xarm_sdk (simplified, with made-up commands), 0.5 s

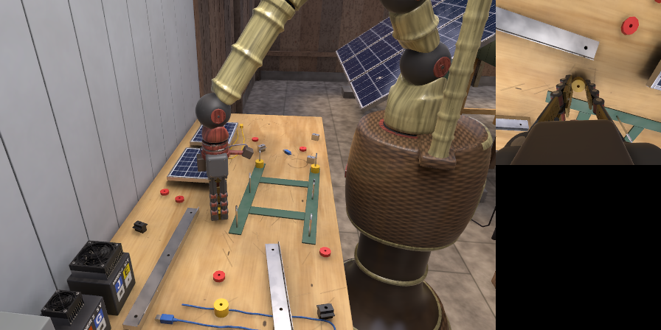R 491 413 28, 0 0 -100, 50 -87 0, 26. Base. Camera 136 1117 584, 32 -82 -47, -93 -36 -1
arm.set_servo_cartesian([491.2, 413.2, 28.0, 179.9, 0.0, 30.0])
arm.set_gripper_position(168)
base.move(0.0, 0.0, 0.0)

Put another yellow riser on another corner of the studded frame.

arm.set_servo_cartesian([481.3, 416.8, 107.6, 179.9, -0.1, 30.0])
arm.set_gripper_position(103)
base.move(0.2, 0.2, 0.0)
